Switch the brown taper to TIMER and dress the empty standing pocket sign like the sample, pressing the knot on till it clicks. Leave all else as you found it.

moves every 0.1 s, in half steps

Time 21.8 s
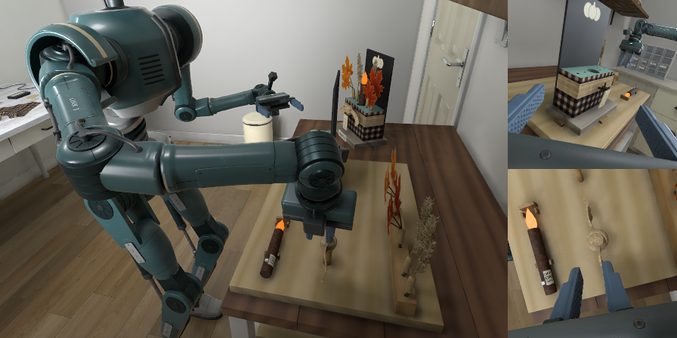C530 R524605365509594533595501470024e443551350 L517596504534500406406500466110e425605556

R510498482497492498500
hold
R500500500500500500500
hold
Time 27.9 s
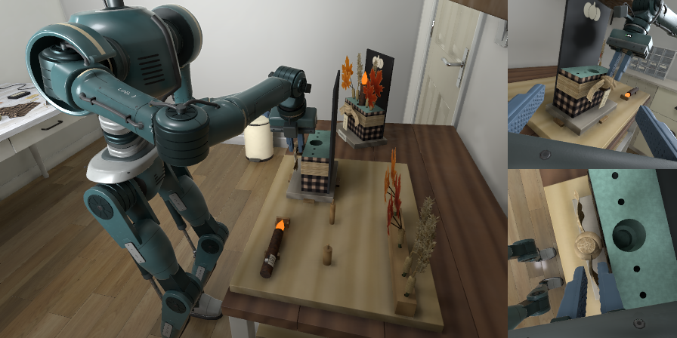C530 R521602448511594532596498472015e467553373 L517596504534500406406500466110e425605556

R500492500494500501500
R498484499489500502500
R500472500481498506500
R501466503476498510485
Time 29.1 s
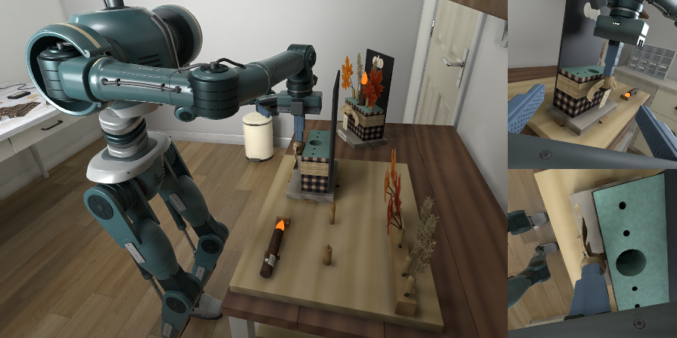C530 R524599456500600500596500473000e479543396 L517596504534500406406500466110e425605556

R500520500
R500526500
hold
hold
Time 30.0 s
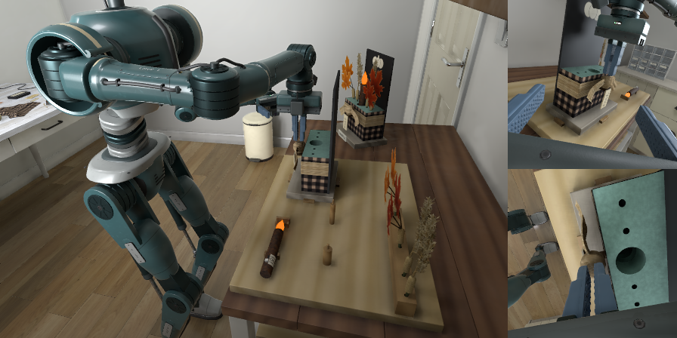C530 R523596455500600500596500473011e479542394 L518596504534500406406500466110e425606556

R468458434504498501500
R459484414
R458504406501498503500
R459512401496498502500
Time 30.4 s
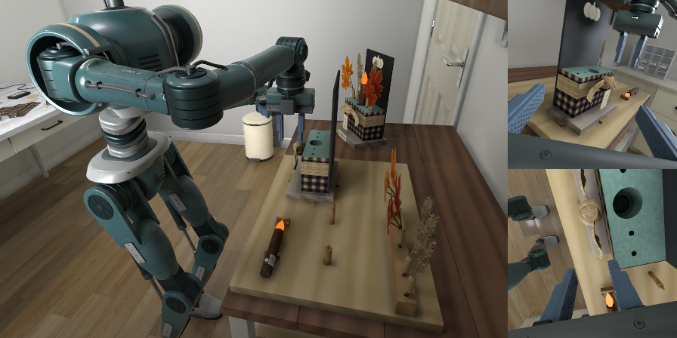C530 R516591438500600502597501474038e472540376 L517596504534500406406500466110e425605556

R462522399493500503500
R467530400491500503500
R471538400487500505500
R475544403484500506500
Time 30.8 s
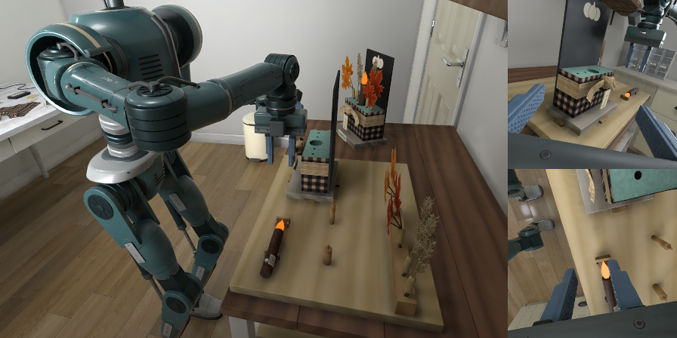C530 R508597417497600495597501474038e461542362 L517596504534500406406500466110e425605556

R478550405481500504500
R483556408478500504500
R487558416478500504500
R492556424479502505500
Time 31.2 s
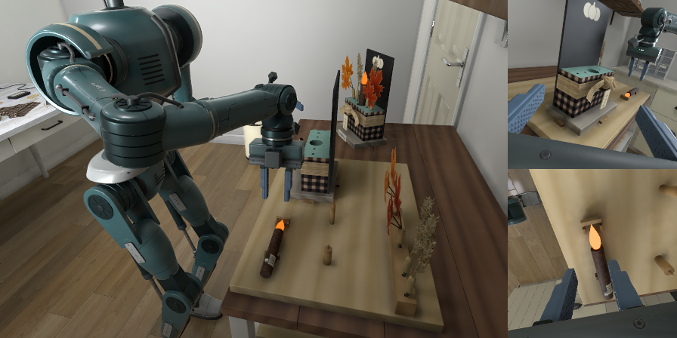C530 R504609398494598481597501474038e454544356 L517596504534500406406500466110e425605556

R495546441483502503500
R495530461487500501500
R499514480493500500500
R500504493
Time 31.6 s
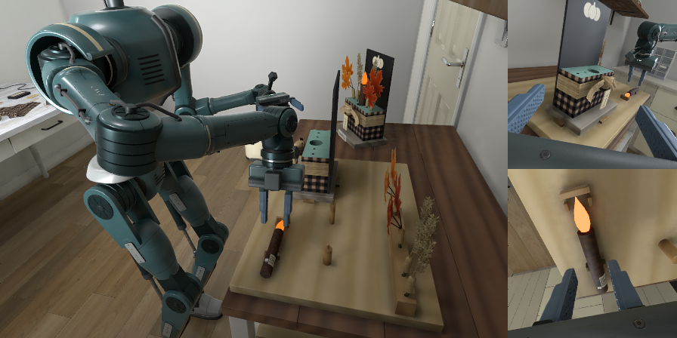C530 R503616389493596472596500473038e453546355 L517596504534500406406500466110e425605556

hold
hold
R498512496
R497524491
R495534487
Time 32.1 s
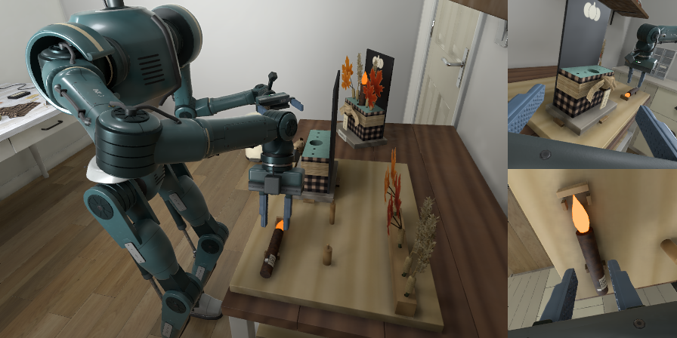C530 R503618388493596472596500473038e452547355 L517596504534500406406500466110e425605556

R496540485
R497540486
R496534488
R497528491
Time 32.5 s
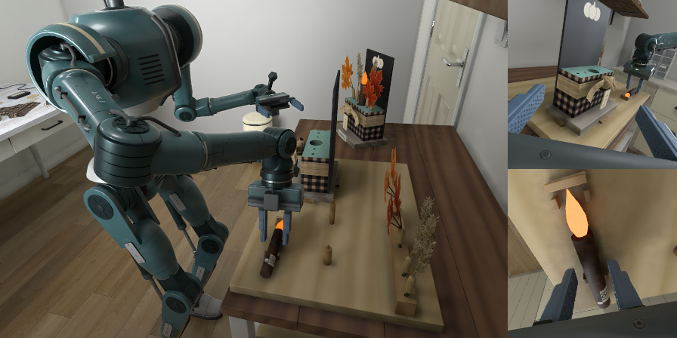C530 R502626385492596472596500473038e451551355 L517596504534500406406500466110e425605556

R497522493
R499514497
hold
R500500500
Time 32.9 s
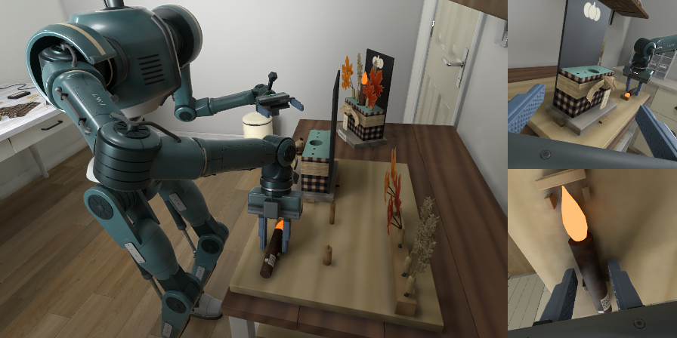C530 R502629384492596472596500473038e451552355 L517596504534500406406500466110e425605556

R500500500500500500480
hold
hold
hold
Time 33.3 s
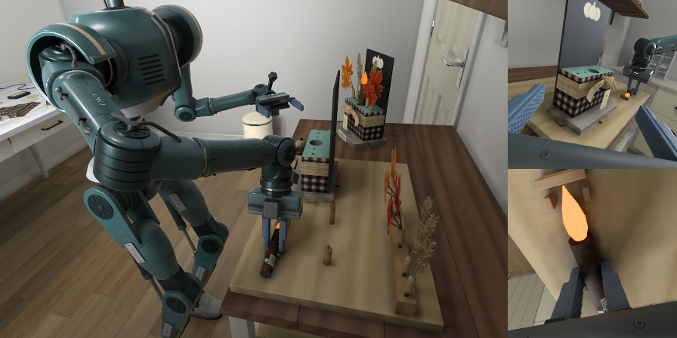C530 R502629384492596472596500473022e451552355 L517596504534500406406500466110e425605556

hold
hold
R500498500500500500494
hold
hold
R500500500
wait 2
R500480500
R501460503
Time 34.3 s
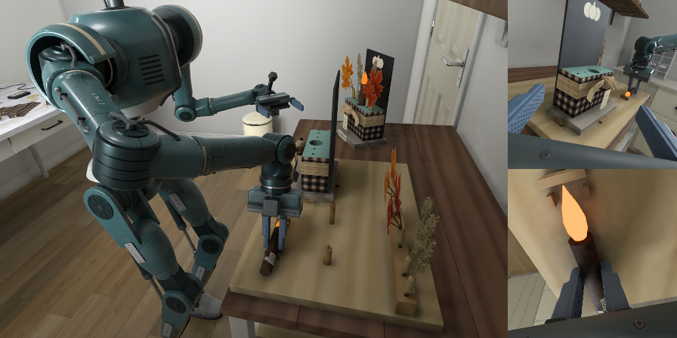C530 R502626384493596472596500473022e450551354 L517596504534500406406500466110e425605556

R504438512506502495500
R506426526514506490500
R513424541521510483500
R517434550526512479500
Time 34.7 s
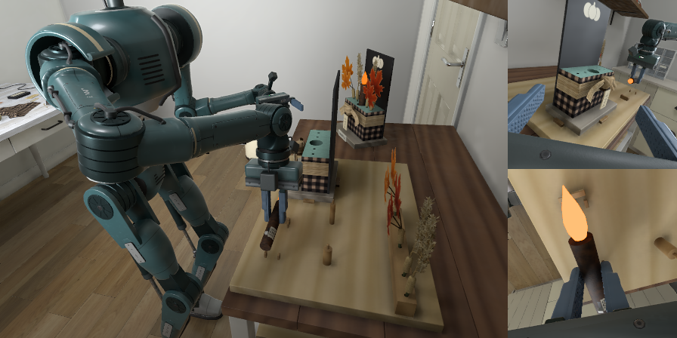C530 R504612390500599483595494468022e448546351 L517596504534500406406500466110e425605556

R519440554527514478500
R519442554529514479500e483482486
R518444556529512479500
R520444555529512476500
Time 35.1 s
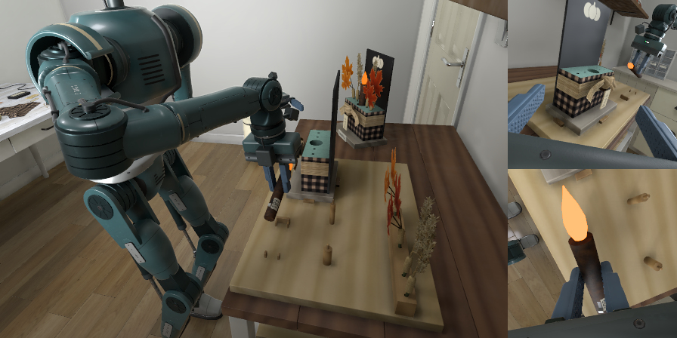C530 R508600402516599503590487458022e445543349 L517596504534500406406500466110e425605556

R520446555530512477500
R523448555530512477500
R523450555530512477500
R524452557530510477500
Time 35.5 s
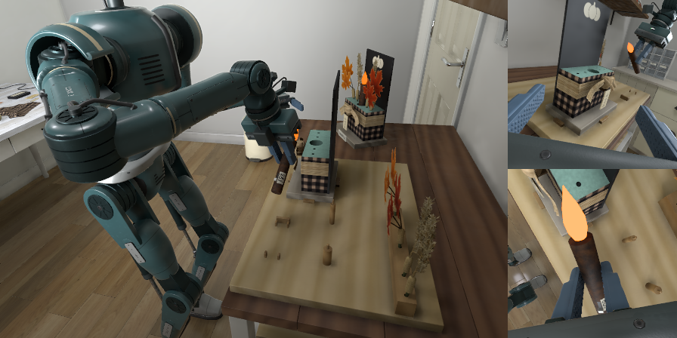C530 R513589413533592522583483447022e442543348 L517596504534500406406500466110e425605556

R525454556530510477500
R528456555530510477500
R526460557530510477500
R529462556530510477500
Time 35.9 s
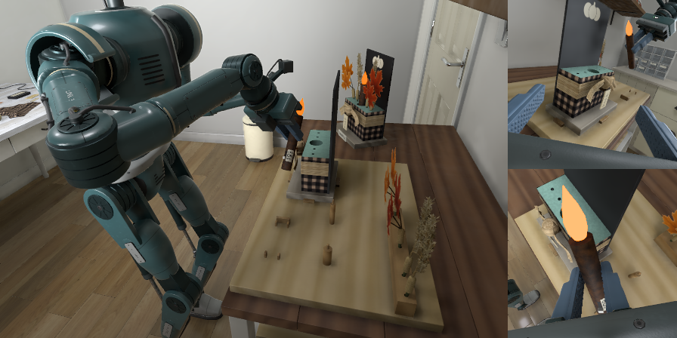C530 R518580425549578538576483437022e442546348 L517596504534500406406500466110e425605556

R529466556531508480500
R530468555532508478500
R532472556532508478500
R534478557532508478500
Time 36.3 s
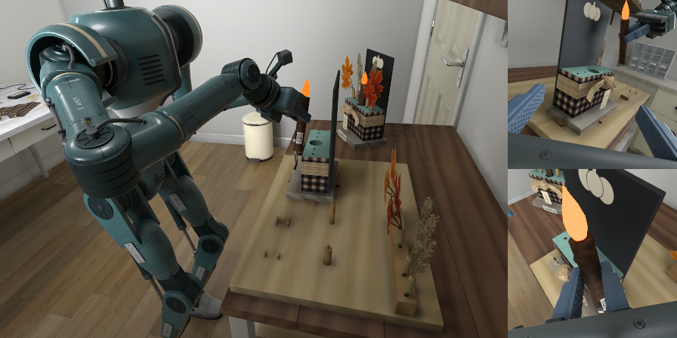C530 R525574438563559551569487429022e444551350 L517596504534500406406500466110e425605556

R536484556532508481500e517542524
R538490555532508481500e515550527
R539498556533506484500
R537504552530506484500
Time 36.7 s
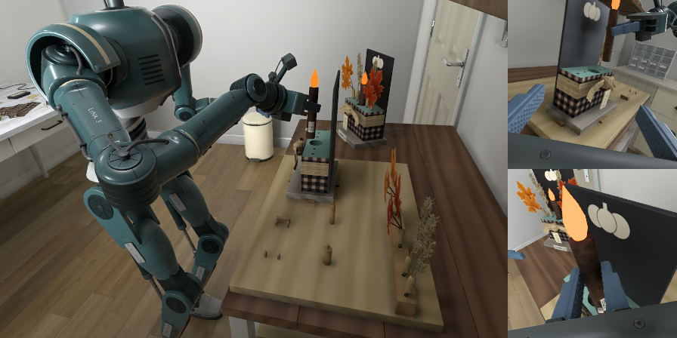C530 R533572449571538559565496424022e448562357 L517596504534500406406500466110e425605556

R528512536522504489500
R515518520515502493500
R507512507
hold
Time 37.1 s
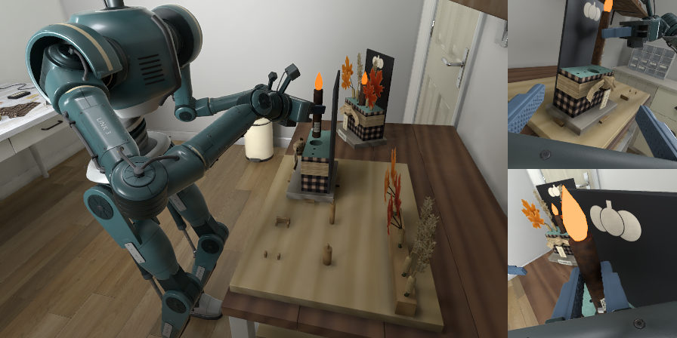C530 R536575454574529561564500423022e449571362 L517596504534500406406500466110e425605556

R500500500
hold
R500504500
R502516501
R502532504503500499500
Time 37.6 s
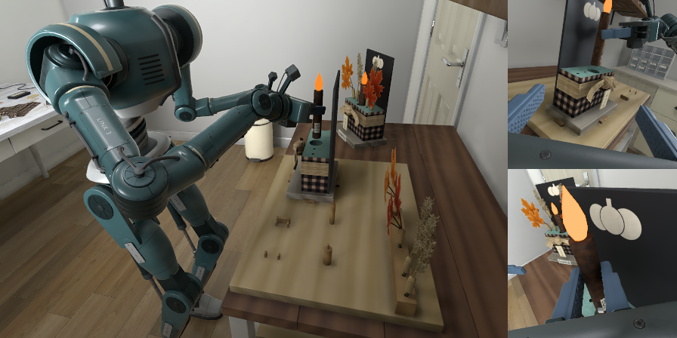C530 R536576454574530561564500423022e449572363 L517596504534500406406500466110e425605556

R502546504
R500552500
R498544499
R497534498
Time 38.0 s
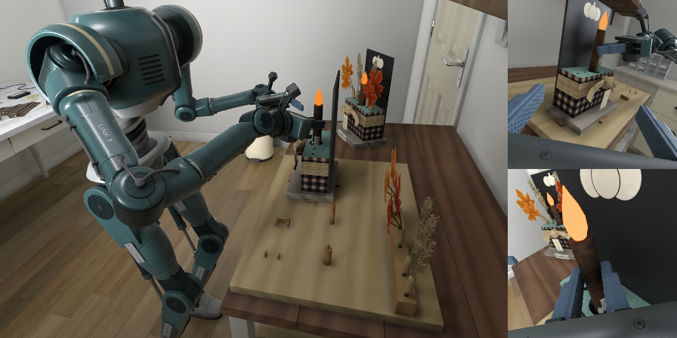C530 R536586454574528561564501423022e446577365 L517596504534500406406500466110e425605556

R497526498
R497526498
R498526499499500502500
R500532500
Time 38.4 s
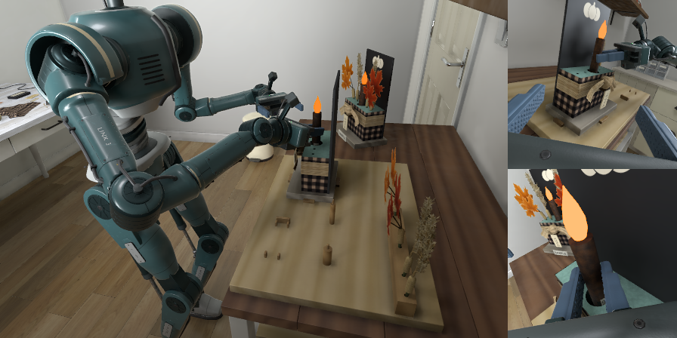C530 R536590454574528562564501423022e444580365 L517596504534500406406500466110e425605556

R500544500498502506500
R500546500497502508500
R500534500
hold
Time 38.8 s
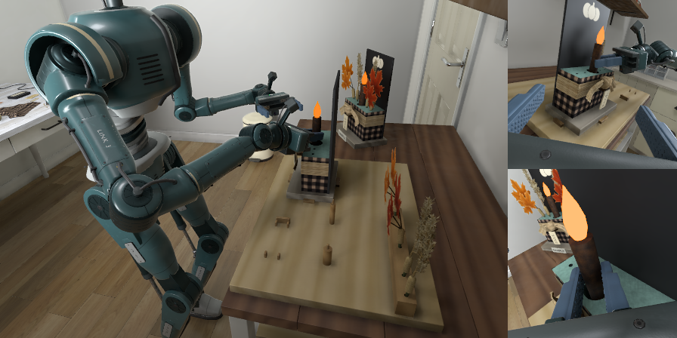C530 R536593454574528561563501423022e443582366 L517596504534500406406500466110e425605556

hold
R501522498498500506500
R501514498499500504500
R501506498
R500500500501500503512
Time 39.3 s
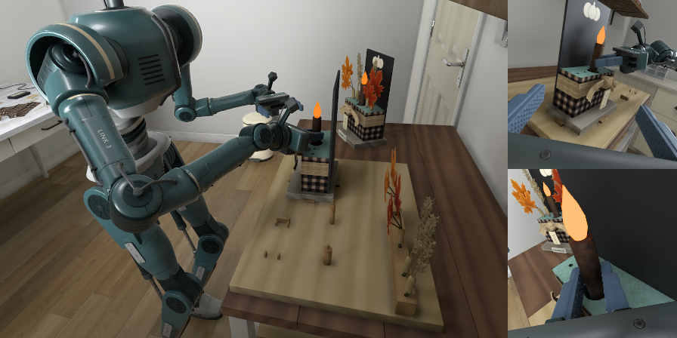C530 R536593454574528561564501423022e443582366 L517596504534500406406500466110e425605556

hold
R500498500
hold
R498500499
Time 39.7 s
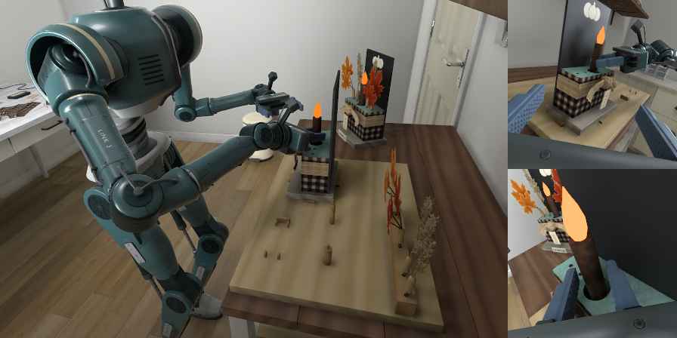C530 R536593454574529561564502423034e443581366 L517596504534500406406500466110e425605556

R486496488
R474490475
R462484452499504502500
R460482431496508502500
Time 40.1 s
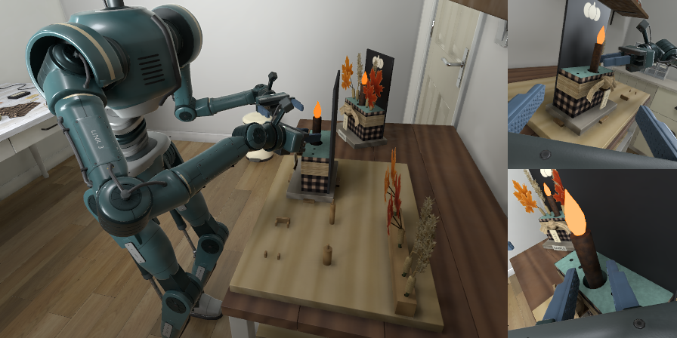C530 R531591448574529560563502422034e438580361 L517596504534500406406500466110e425605556

R480488409493516503500
R505500394489526505492
R520508385488530507500e464484475
R523510385491532506500e470482477
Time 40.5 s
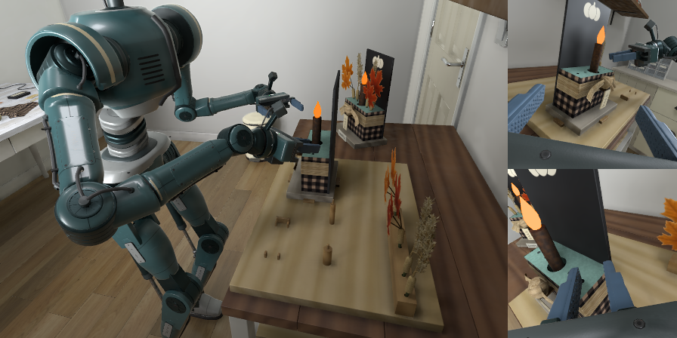C530 R530590427582535546549498413026e428576354 L517596504534500406406500466110e425605556

R526512384492532504500
R526516387494532505500
R528520388495534504500
R529522387496534502500
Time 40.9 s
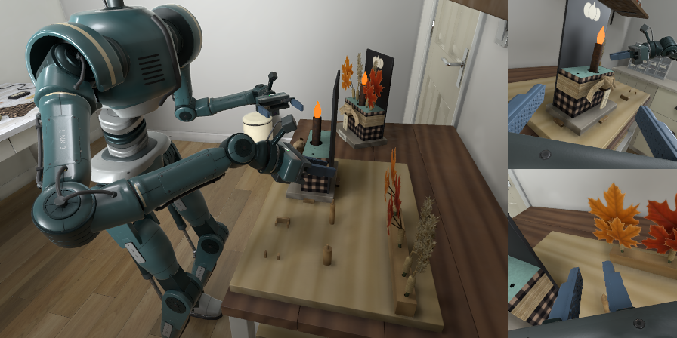C530 R536593403589540524528495404026e423575351 L517596504534500406406500466110e425605556

R530526389499534502500e491508503
R531526391502534501500
R532530393503534502500
R535532393503534502500
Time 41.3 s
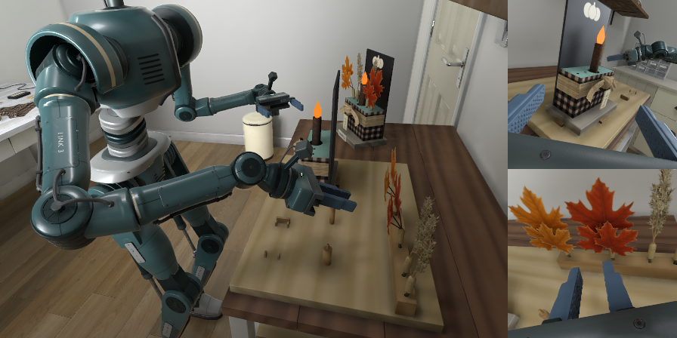C530 R542599380591541502503496400026e422577352 L517596504534500406406500466110e425605556

R532532401504532501500e511544537
R529532408504528501500e513562555
R520528431504522501500e514560558
R514520451503516502500e515546549
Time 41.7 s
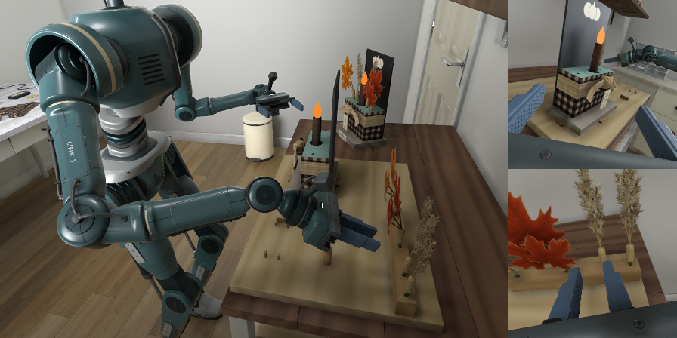C530 R549605361590542485484500401026e425587361 L517596504534500406406500466110e425605556

R506510477502510501500e509526530
R502502494500504500500e504510512
R500500500
hold
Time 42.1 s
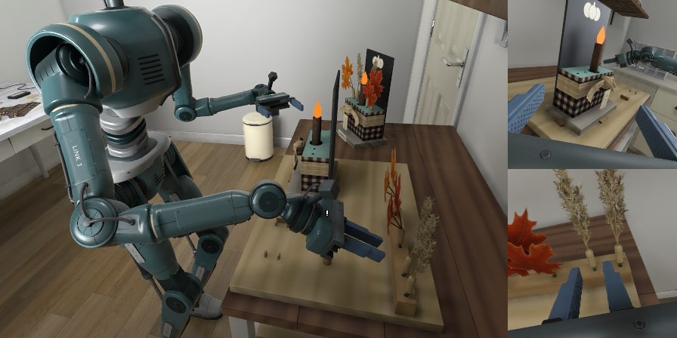C530 R549606358589542481480500402026e426590365 L517596504534500406406500466110e425605556

R502502501
R512510501
R523520499e521508519
R533526498e530508523
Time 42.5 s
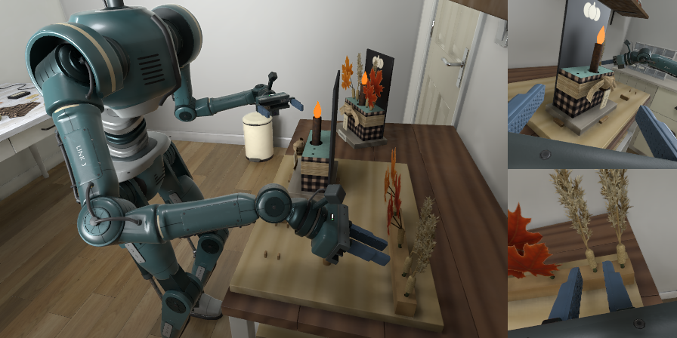C530 R553610358589542482480500402026e428591367 L517596504534500406406500466110e425605556

R537528496e536500522
R538524494e538494516
R536520493e537492513
R532516493
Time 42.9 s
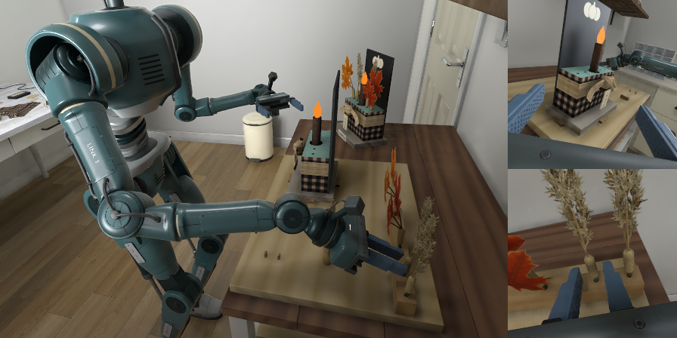C530 R561614357589542482480500402026e435591371 L517596504534500406406500466110e425605556

R525510495
R514506497
hold
hold
